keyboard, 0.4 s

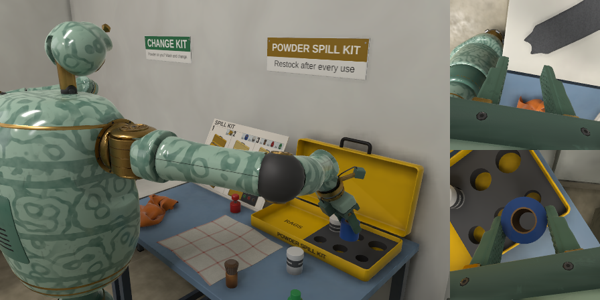R 330 512 900, 49 85 19, 37 -1 -93, 48. L -529 417 1404, 0 100 0, 75 0 66, 40. Base. Camera 653, 0 31 95, 100 2 0

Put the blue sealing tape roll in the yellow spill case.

R> d47 f39 w43 e2 x10
